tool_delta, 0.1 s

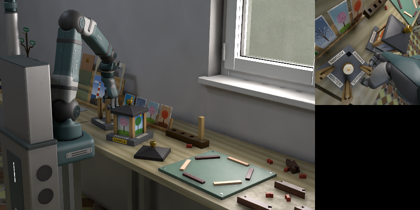R -238 590 2179, -38 82 43, 47 57 -67, 29, tips 15 31 124, 23 73 97, 5 76 103. Base. Camera 710, 0 26 96, 100 -1 0

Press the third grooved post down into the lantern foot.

R500500500500500500501t500499500i500500500m500499500 B500500500
